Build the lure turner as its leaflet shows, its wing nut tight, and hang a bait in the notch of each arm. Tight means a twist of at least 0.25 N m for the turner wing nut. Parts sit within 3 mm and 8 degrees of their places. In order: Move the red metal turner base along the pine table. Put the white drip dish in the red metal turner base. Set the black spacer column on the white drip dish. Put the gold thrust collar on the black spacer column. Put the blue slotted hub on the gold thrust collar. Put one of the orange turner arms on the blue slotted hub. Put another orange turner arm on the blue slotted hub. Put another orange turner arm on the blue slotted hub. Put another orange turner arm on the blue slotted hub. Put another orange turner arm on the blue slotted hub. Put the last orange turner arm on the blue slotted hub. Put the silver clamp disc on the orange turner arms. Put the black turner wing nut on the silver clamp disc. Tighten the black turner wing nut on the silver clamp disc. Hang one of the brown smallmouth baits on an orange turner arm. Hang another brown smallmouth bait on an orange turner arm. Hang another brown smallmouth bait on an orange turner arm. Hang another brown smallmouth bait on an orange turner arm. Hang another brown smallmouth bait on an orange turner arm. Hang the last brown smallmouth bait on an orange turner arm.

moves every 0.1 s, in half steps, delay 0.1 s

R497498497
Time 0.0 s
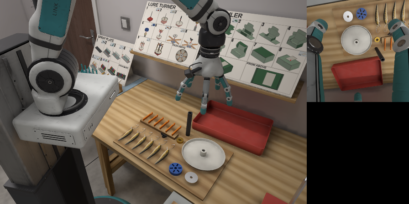C534 R547598409500600500519500598158t500410647i585472647m553573647r447573647l415472647e462481393

B498496504
R498498499 B493485514
B488472525
B484463533
B484461535
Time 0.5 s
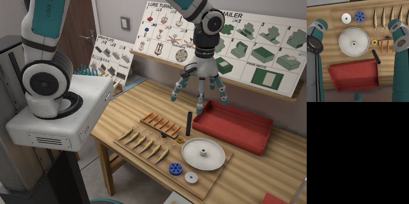C534 R539598408500600500512500599158t500410647i585472647m553573647r447573647l415472647e455481386

B486467530
B491479519
hold
hold
hold
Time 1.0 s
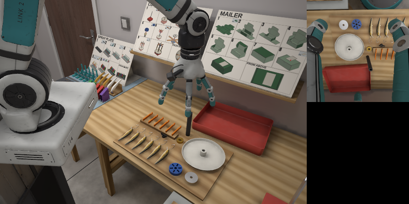C534 R532598407500600500506500600158t500410647i585472647m553573647r447573647l415472647e450481380

hold
hold
R519500472501510498500t500501500i499500500m499499500r501499500l501500500
R548504454503520497500t500504500i496501500m497496500r503496500l504501500
R573510434503528497500t500508500i493502500m496494500r504494500l507502500
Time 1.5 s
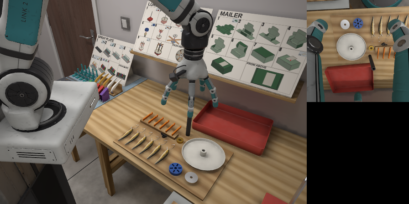C534 R537599402501600501513499599158t500412647i584473647m551571647r449571647l416473647e453482379

R587512422504532495500t500510500i491503500m495493500r505493500l509503500
R596512414504536493500t500510500i490503500m494492500r506492500l510503500
R596512412504538493500t500508500i490504500m494491500r506492500l510503500
R594512412504538495500t500506500i490504500m494491500r506491500l510504500
R594512414506538495500t500505500i490504500m494491500r506491500l510504500
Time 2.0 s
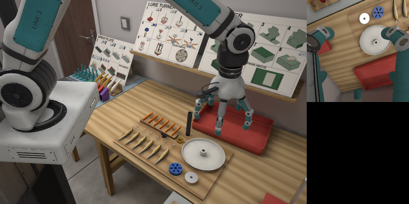C534 R563603380505600504545494589129t500426647i569478647m543558647r457559647l431477647e470490373

R596510414506536494500t500505500i490503500m493491500r506491500l510504500
R596510412506536494500t500506500i490503500m493491500r507491500l510503500
R596512414506538495500t500508500i489503500m493491500r507491500l511503500
R596512414506538495500t500509500i489503500m494491500r507491500l511503500
R594512414506536494500t500509500i489503500m493491500r507491500l511503500
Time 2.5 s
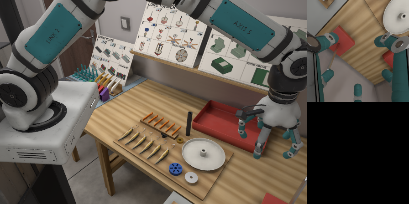C534 R589606357510599507572488568100t500437647i553483647m533545647r467545647l447483647e488506363

R588510418506534494500t500509500i489504500m493491500r507491500l511504500
R573508433506530495500t500508500i489504500m493491500r507491500l511504500
R555506450505522497500t500509500i489504500m493490500r507490500l511504500
R529502473503512497500t500510500i489504500m493490500r507490500l511504500
R507500492t500511500m496494500
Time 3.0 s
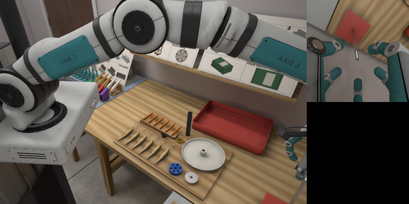C534 R607609341514599509586483549068t500451647i537488647m522531647r478531647l463488647e500525355

Rt500511499i494502499m497495499r503495499l506502499
Rt500511499i495501499m497496499r503496499l505501499
Rt500508500
hold
Rt500504500
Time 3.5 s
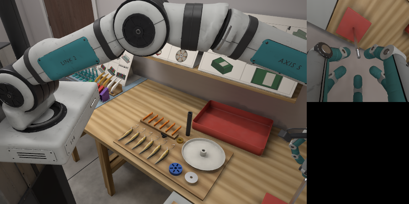C534 R607609341515598509586483548048t500466647i530490646m518525646r482525646l470490646e500525355

R497496501t500505498i493502498m496494498r504494498l507503498
Rt500501500i500500501m500500501r500500501l500500501
Rt500503499i497501499m498497499r502497499l503501499
Rt500500501i503499501m502503501r498503501l497499501
hold
R498514499t500501501i498501501m499498501r501498501l502501501
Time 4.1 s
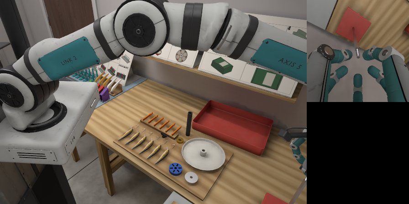C534 R607609342515598509586483549044t500469646i528491646m517524646r483524646l472491646e500524355

R497540503t500505500l504501500
R497566503t500505500i495502500m497496500r503496500l505502500
R497578501t500505500i495502500m497496500r503496500l505502500
R496576501t500505500i495502500m497496500r503496500l505501500
R496560499t500505500i495502500m497496500r503496500l505501500
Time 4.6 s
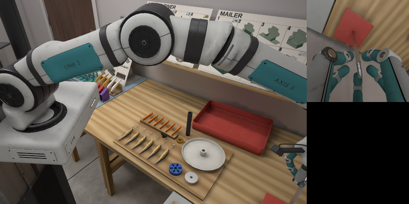C534 R607626342515598509586483548032t500476647i522493647m514519647r486519647l478493647e503531355

R496536499t500505500i495502500m497495500r503495500l505502500
R498514499t500505500i494502500m497495500r503495500l505502500
Rt500505500i494502500m496495500r504495500l505502500
Rt500505500i494502500m496495500r504495500l505502500
Rt500505500i494502500m496495500r504495500l506502500
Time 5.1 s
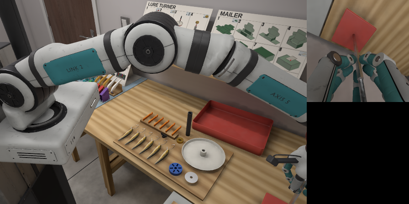C534 R607631342515598509586483548015t500484647i515496647m509512647r491513647l485495647e503533355

Rt500505499i494502499m496495499r504495499l506502499
R496498499t500505500i493502499m499499499r501499499l506502499
Rt500505500i493502501l506502500
Rt500505500i497500500m499499499l501500500
Rt500507499i499500498
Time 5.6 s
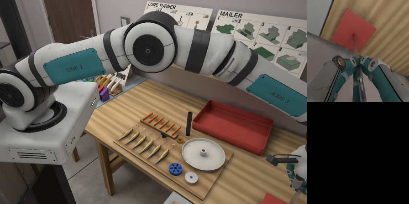C534 R607631342515598509586483549011t500489648i510497650m508512648r491512648l489497648e503533355

Rt500504498i492502497m497496498r503496498l506501497
Rt500509493i483505491m492489492r509488492l516504491
Rt500519486i468509478m484477480r517476480l529508479
Rt500528477i458512461m478468466r523468466l539511464
Ri458512460m478468466r524468466l539511463
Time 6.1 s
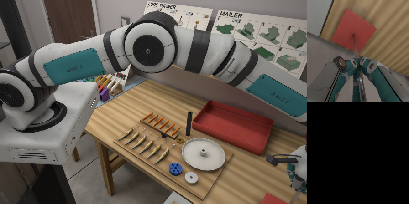C534 R607631342515599509586483548005t500493645i508499649m507510646r492510647l491498647e503533355

Rm478469467
Rr524470467
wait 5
R497492497
hold
hold
R497490497
R497486497
R497484497i458512460m479469468r525470467l538512464
R497482497
R497480497
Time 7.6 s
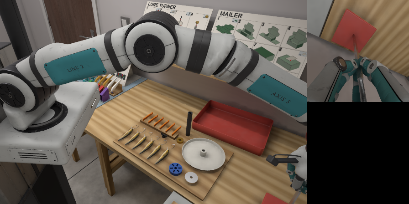C534 R607631342514599509586483548005t500493645i508499649m507510646r492510647l491498647e503533355

R497478497
R498476499i458512461m478469467r524469466l539511464
R498474499
R498474499
R496474499
